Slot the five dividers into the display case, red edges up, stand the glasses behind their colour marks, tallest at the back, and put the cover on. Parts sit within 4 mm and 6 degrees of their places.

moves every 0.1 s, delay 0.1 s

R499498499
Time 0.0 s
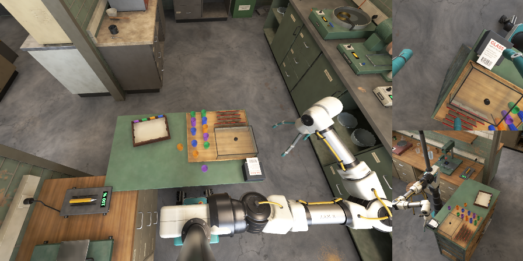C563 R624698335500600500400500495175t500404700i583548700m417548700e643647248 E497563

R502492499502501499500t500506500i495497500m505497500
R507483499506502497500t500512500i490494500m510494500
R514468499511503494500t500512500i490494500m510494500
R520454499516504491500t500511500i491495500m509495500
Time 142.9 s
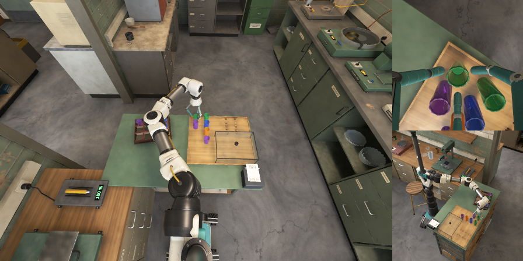C559 R501749438500600500600500502054t500467699i529517699m471517699e447669364 E412558

R501509498m504498500
R501504498t500504500i496498500m504498500
Rt500504500i497498500m504497500
Rt500504500i497498500m504497500
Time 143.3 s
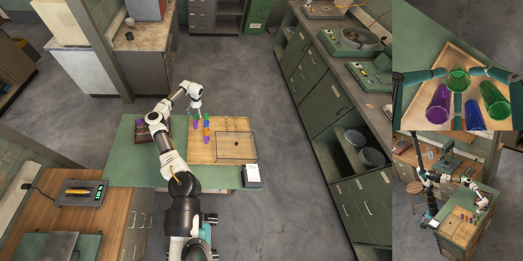C559 R501754437500600500600500502045t500471699i525515699m475515699e448671364 E412558

Rt500504500i497498500m504498500
Rt500501500i499499500m502499500
Rt500506498i491495497m509495497
R501493499t500512496i483490495m517490494
R500482499t500516495i479488493m521488492
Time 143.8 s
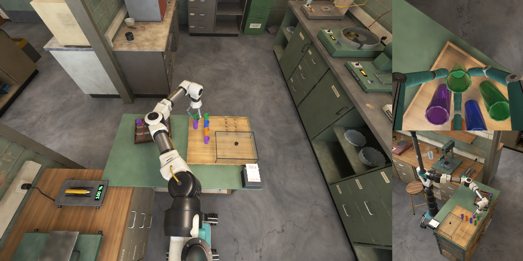C559 R501754437500600500600500502039t500474699i523513699m478513700e448671364 E412558

R495468497
R484456494t500514496m520489493
R469453490
R454456486
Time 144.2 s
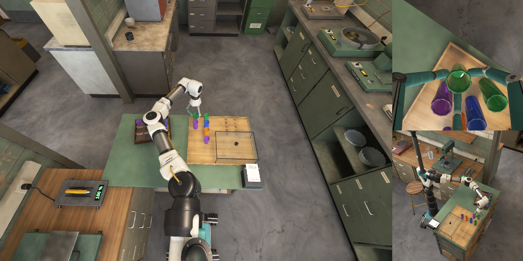C559 R499747437500600500600500502037t500476698i522513699m479512699e445668363 E412558

R442465483
R435474482e462490474
R431482481500500500500
R429487481
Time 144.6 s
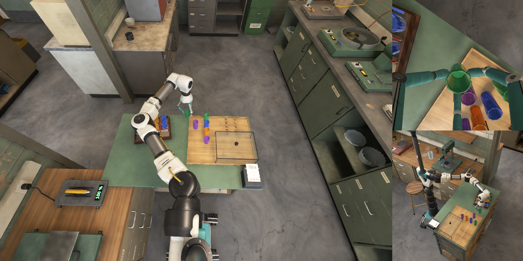C559 R482735433500600500600500502037t500476698i522513699m479512699e433664356 E412558

R429492481
R429495481
R429497481i480487493m521490493
R429498481e476497472
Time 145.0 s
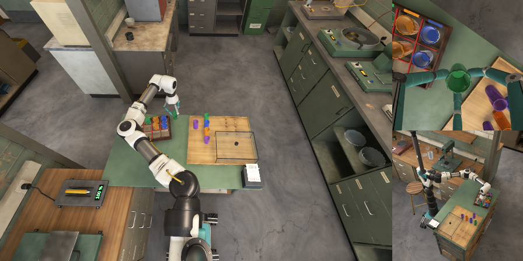C559 R459732427500600500600500502037t500476698i522513699m479512699e420663345 E412558

R429498481
R428498481
R428499481
R428501481
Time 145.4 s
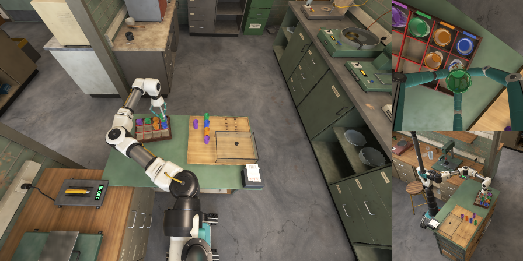C559 R436732422500600500600500502036t500476698i523513699m480512699e412662334 E412558

R433507482
R441516484
R456524487t500513497i478488493
R475529492e501514498
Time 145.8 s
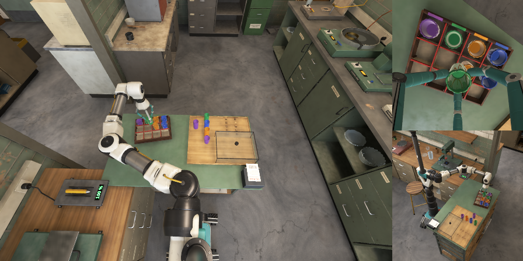C559 R413734417500600500600500502036t500476698i523513699m480512699e407663326 E412558

R490525496e503512502
R499515498e504507506
hold
hold
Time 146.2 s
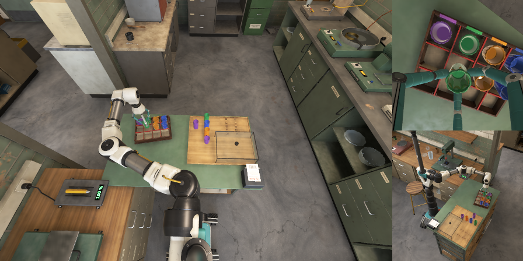C559 R407743415500600500600500502037t500476698i523513699m480512699e407667324 E412558

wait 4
R502497499
hold
hold
R502505498t500510498i483491495m516493496
R502512497t500508499i486493496m513495497
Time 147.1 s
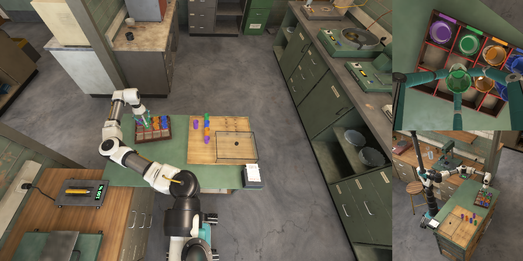C559 R407743415500600500600500502037t500476698i523513699m480512699e407667324 E412558

R501520497t500506499i488494497m511496497
R501522498t500505499i489495497m510496497
R501522498t500504499i490495498m509497498
R502518498i491495498m508497498
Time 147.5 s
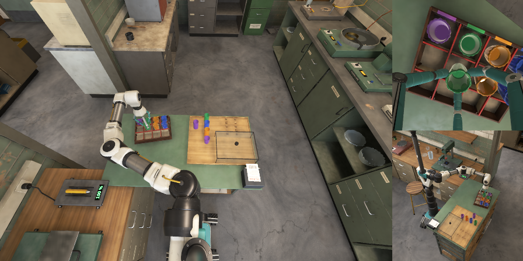C559 R407749415500600500600500502038t500475699i523513699m479512699e407670324 E412558

R501512499t500503499i491496498
R501507499i492496497m507498498
hold
Ri492496498
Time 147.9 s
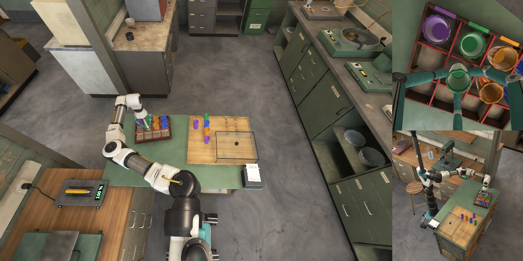C559 R407754415500600500600500502038t500475699i523513699m479512699e408673324 E412558

Rm506498498
Rt500503500
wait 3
R502499498
hold
hold
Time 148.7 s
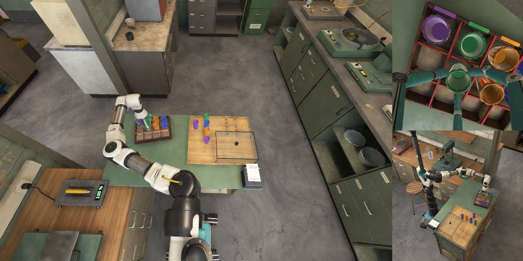C559 R407755415500600500600500502038t500475699i523513699m479513699e408673324 E412558

R501499499
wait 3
Rt500501499i496498499m503499499
R501497498t500499500i500500501m501500500
Ri501500500m499500500
R501494498t500498500i501501500m499501500
R501487499t500498500i502501499m498501500
R503478499t500497500i502502500m498502500
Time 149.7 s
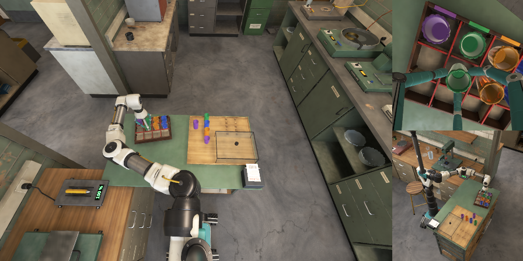C559 R407754415500600500600500502042t500473699i525514699m477513699e408673324 E412558

R510468497500501500500t500494500i505503500m494503500
R520463494i503502500e498483502
R535464490500502500500i502501500m496502500e497483499
R550470487500502500500e498488499
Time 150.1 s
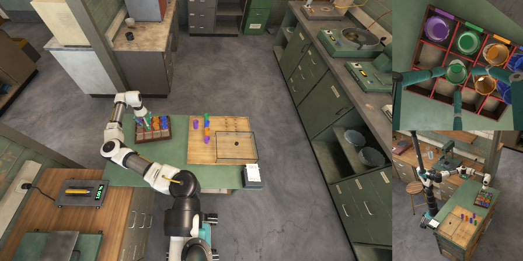C559 R409746414500600500600500502053t500467699i529517699m472516699e407669323 E412558

R561479485500503500500e500495501
R567487484500503499500e502499504
R569493483500503499500
R570496482500503499500
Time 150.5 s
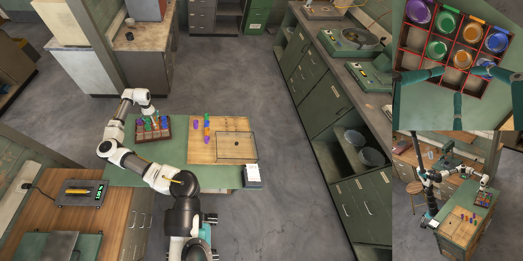C559 R426739411500600501600500499055t500466699i529517699m471517699e405666322 E412558

R570497482500503500500
R570498483499503500500
R570499483499503500500
R570499483499503499500
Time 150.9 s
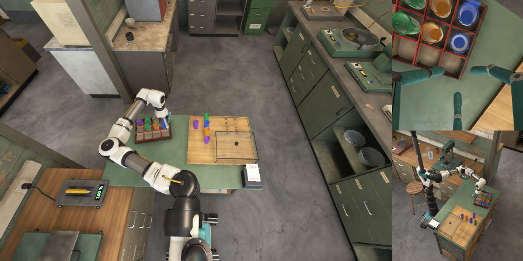C559 R448738405499600501600501495055t500466699i529517699m471517699e407667325 E412558

R569499483500503499500
R569498482500503499500
R569498482
R570498483500503500500
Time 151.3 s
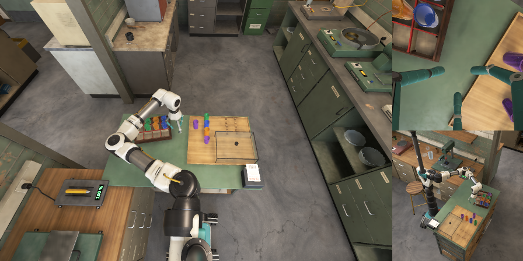C559 R471738400500600501600500492055t500466699i529517699m471517699e411669332 E412558

R570499483
R570499483500503500500
R570500483500503500500
R569501483500503499500
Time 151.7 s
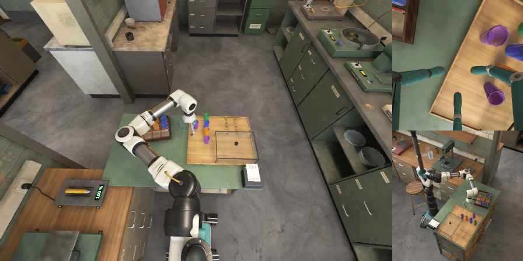C559 R493738395500600501599500489055t500466699i529517699m471517699e419670343 E412558

R565506484500503499500
R558511485
R543517488500502500500
R529519492
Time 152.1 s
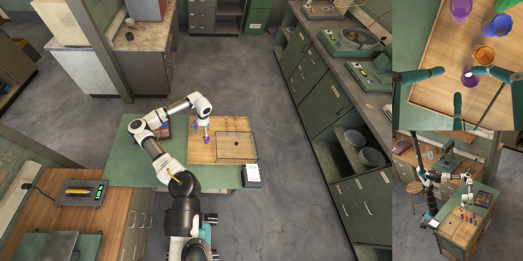C559 R513740390500600501599500486055t500466699i529517699m471517699e431671354 E412558

R515514495
hold
R502502498
hold
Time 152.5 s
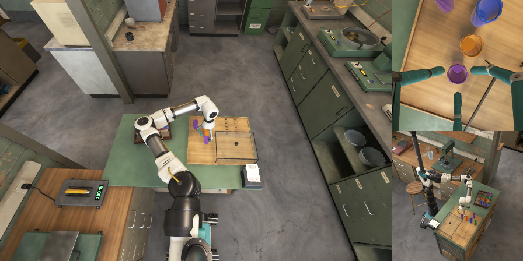C559 R520745388500600501599500485055t500466699i529517699m471517699e436672357 E412558

hold
hold
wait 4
R500508498499500500500
R500517498
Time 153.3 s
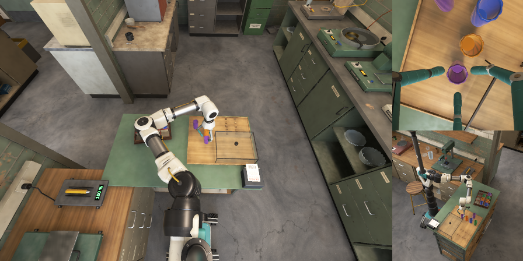C559 R520745388500600500599500485055t500466699i529517699m471517699e436672357 E412558

R500524498
R501523498t500502500i498499500m502499500
R501517498500501500500t500504500i496498500m504498500
R501509499t500504500
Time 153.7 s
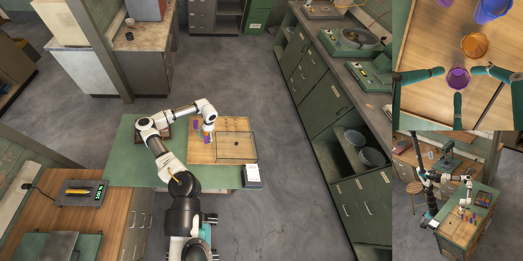C559 R520753388500600499599500485052t500467699i528516699m472516699e436674357 E412558

R501504499t500504500i496498500m504498500
Rt500504500i497498500m504498500
Rt500504500i497498500m504498500
Rt500504500i497498500m504498500
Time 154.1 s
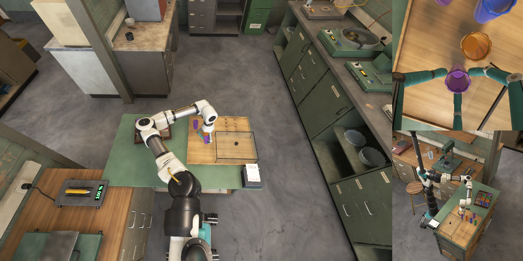C559 R520755388500600499599500484042t500473699i524514699m477514699e436674357 E412558

Rt500499500i500500501m500499500
Rt500505499i492496498m508495498
R501493499t500512497i484491495m516491495
R500482499t500517495i479488493m521488493
R494469499
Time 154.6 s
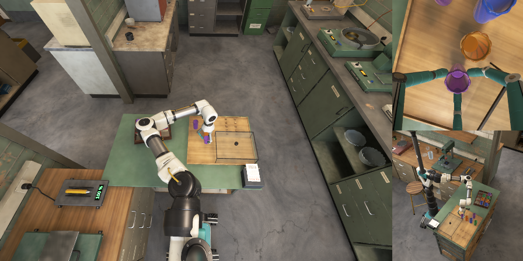C559 R520754388500600499599500484038t500475699i522513699m478513699e436674357 E412558

R484457501i481489493
R469453504t500514496m521487492
R454456507
R441465509
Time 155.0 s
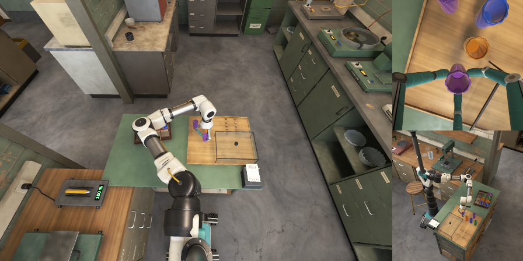C559 R516743389500600500599500484037t500476698i521513699m478513699e432671355 E412558

R434474510
R430482512
R429488512
R429493512
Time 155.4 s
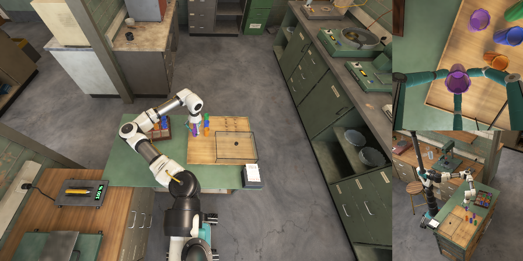C559 R496734392501600499599499484037t500476698i521512699m478513699e420668344 E412558

R428496512
R428497512
R428498513
R428498512i480490493
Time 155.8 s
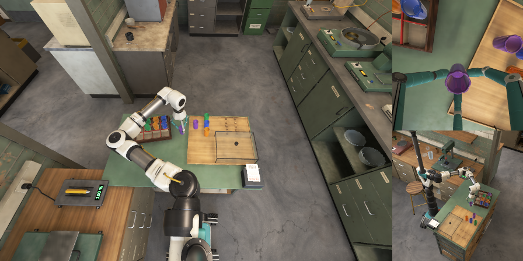C559 R473732397501600499599499484037t500476698i521512699m478513699e411666332 E412558

R428499512
R428499512501499501500
R428498512
R428498512
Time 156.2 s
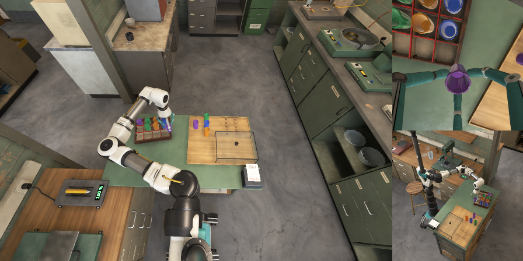C559 R449732402501600499599499484037t500476698i521513699m478513699e405665323 E412558

R428498512
R428499512
R428499512
R428499512
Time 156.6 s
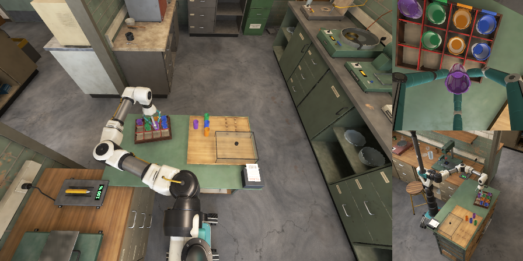C559 R426732406500600499599499485037t500476698i521513699m478513699e403664319 E412558

R428500512e505496512
R433506511e507498516
R441516510e509502517
R457524507
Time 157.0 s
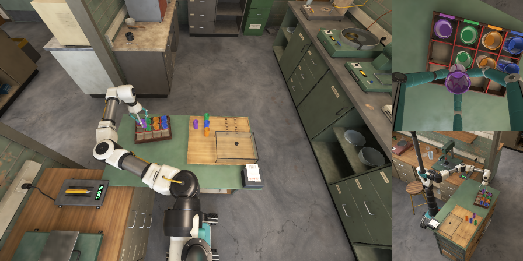C559 R402733411501600499599499485037t500476698i521513699m478513699e404663320 E412558

R475529503
R490524501
R498515499
hold
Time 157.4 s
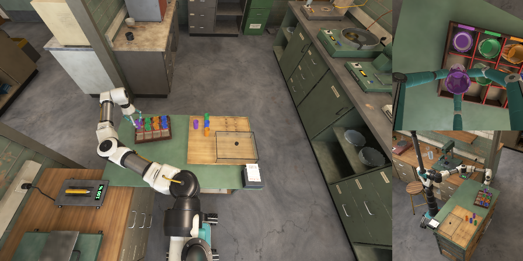C559 R391742413501600499599499485037t500476698i521513699m478513699e406666323 E412558

hold
hold
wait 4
R502497498
hold
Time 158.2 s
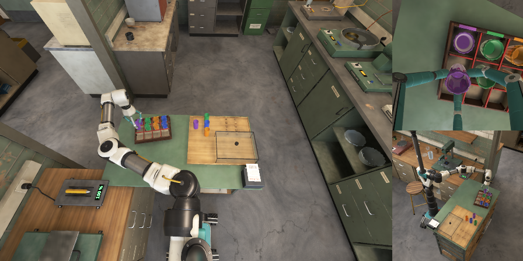C559 R391743413500600500599500485037t500476698i521513699m478513699e406667323 E412558

hold
Rt500513496i479491493m521488492
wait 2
R501506499t500510498i484492495m518491494
R501513500t500507499i487494496m515492496
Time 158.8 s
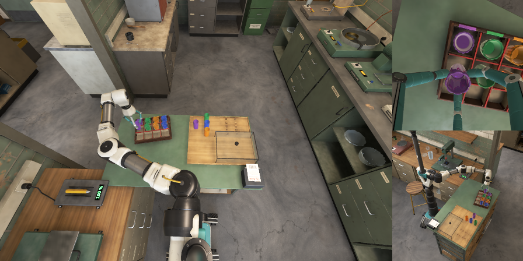C559 R391743413500600500599500485037t500476698i521513699m478513699e406667323 E412558

R501520500t500505499i489495496m513494496
R501523500t500505499i491496497m511494497
R501522499t500504499i492497498m510495497
R502519498i492497498m509496497
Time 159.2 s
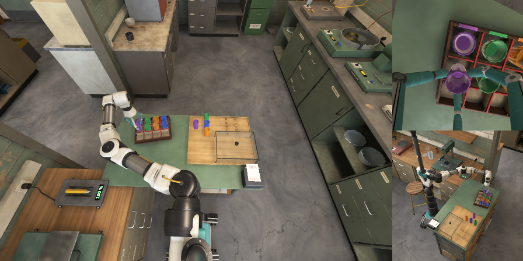C559 R391749413500600500599500485038t500475699i521513699m478513699e407670324 E412558

R502512498501501500500t500504499i493497498
R502507498t500503500m509496498
Rm508496498
R501499498500500500500i494498498
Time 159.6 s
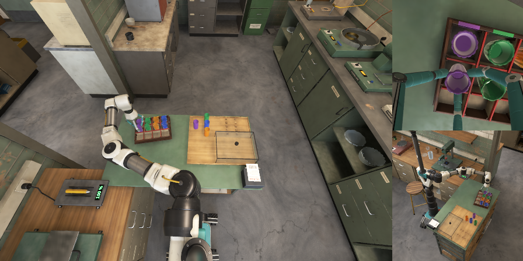C559 R391754413500600500599500484038t500475699i522513699m478513699e407673323 E412558

Ri494498499
hold
hold
R501498499t500501499i497499499m504498499
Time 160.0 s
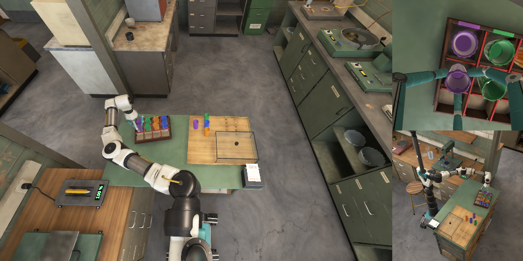C559 R391755413500600500599500484039t500475699i522513699m478513699e407673324 E412558

R501497499t500499500i500500499m500499500
Ri501500500m499500500
R501494498t500498500i501501500m498501500
R501487498t500498500i502501500m498501500
R503477498t500499500i500501500m500501500
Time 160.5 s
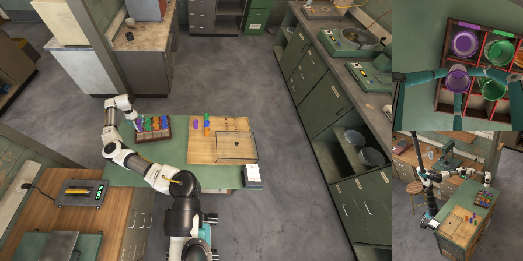C559 R391754413500600500599500484043t500473699i524514699m476514699e407673324 E412558

R510468498t500497500i502502500m498501500
R520462497m498501500e498482503
R537464496t500497500i502501500e497482500
R552469496m498501500
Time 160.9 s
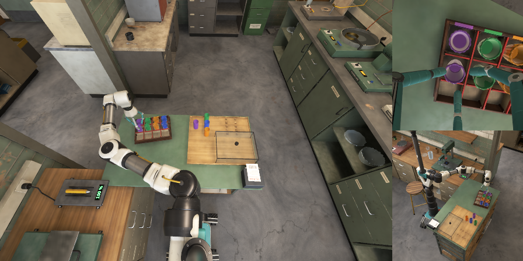C559 R394745413500600500599500484048t500469699i526516699m474515699e406670322 E412558

R564479495
R569486495i501500500
R571492494
R571495494
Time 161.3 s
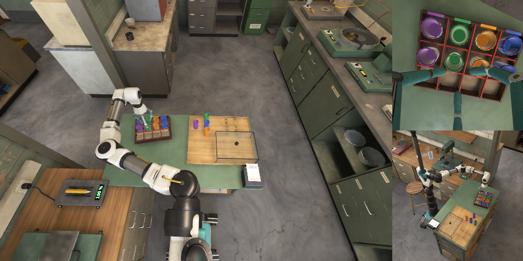C559 R414738412500600500599500484050t500468699i527516699m473516699e405666321 E412558

R572497494e508503515
R572498495
R572499495
R572499494
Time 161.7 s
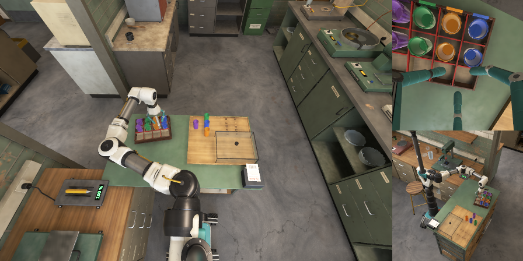C559 R436737410500600501599500484051t500468699i527516699m473516699e406667324 E412558

R572499494
R572498494
R572498494
R572498494
